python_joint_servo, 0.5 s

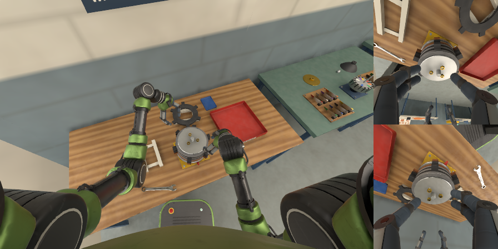R joints -14 -21 135 -17 -69 -127, 421 -126 1105, 24 30 -92, -85 52 -5, 58, tips 0 -38 145, 12 37 146, -12 37 146. L joints -5 21 89 43 -87 152, 576 61 1106, -26 -30 -92, 66 -74 6, 57, tips 0 38 146, 12 -37 146, -12 -37 146. Torso joints 823. Base. Camera 106 7 1813, 52 -2 -86, -3 -100 1
right.servo_j([-0.253, -0.368, 2.362, -0.302, -1.209, -2.212])
right.gripper.move(0.058)
right.move_thumb(0.000, -0.038, 0.145)
right.move_index(0.012, 0.037, 0.146)
right.move_middle(-0.012, 0.037, 0.146)
left.servo_j([-0.093, 0.363, 1.560, 0.749, -1.523, 2.649])
left.gripper.move(0.057)
left.move_thumb(0.000, 0.038, 0.146)
left.move_index(0.012, -0.037, 0.146)
left.move_middle(-0.012, -0.037, 0.146)
torso.move(0.823)
base.move(0.000, 0.000, 0.000)

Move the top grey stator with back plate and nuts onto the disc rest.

right.servo_j([-0.259, -0.361, 2.356, -0.307, -1.213, -2.208])
right.move_thumb(0.000, -0.039, 0.145)
left.servo_j([-0.088, 0.367, 1.550, 0.752, -1.522, 2.643])
base.move(-0.001, -0.002, 0.000)
